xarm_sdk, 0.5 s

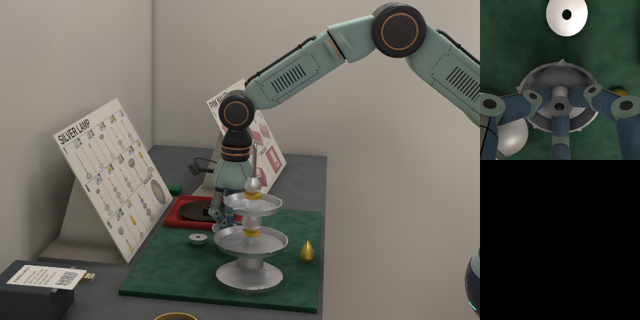R 576 33 69, 1 0 -100, -66 -75 -1, 17, tips 0 -17 145, 14 9 145, -13 8 145. Base. Camera 406 1402 601, 11 -96 -27, -99 -12 4
arm.set_servo_cartesian([576.3, 33.3, 69.1, -179.5, -0.6, -41.4])
arm.set_gripper_position(99)
arm.move_thumb(0.0, -16.9, 145.0)
arm.move_index(13.8, 8.8, 144.7)
arm.move_middle(-13.2, 8.4, 144.9)
base.move(0.0, 0.0, 0.0)

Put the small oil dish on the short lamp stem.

arm.set_servo_cartesian([571.0, 43.1, 197.5, -179.5, -0.6, -41.4])
arm.set_gripper_position(125)
arm.move_thumb(0.0, 11.1, 127.0)
arm.move_index(-18.2, -12.2, 117.7)
arm.move_middle(18.8, -12.6, 116.9)
